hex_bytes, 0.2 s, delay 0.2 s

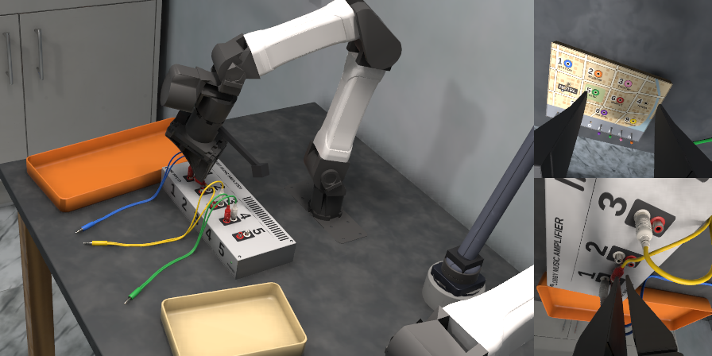R -19 805 1172, -30 93 23, -40 10 -91, 8. L 251 769 521, -3 100 3, 59 4 -81, 75. Camera 1680, 7 56 83, 99 -13 0

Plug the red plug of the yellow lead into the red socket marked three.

7F07E47F586377698DBC7800800800800800800000
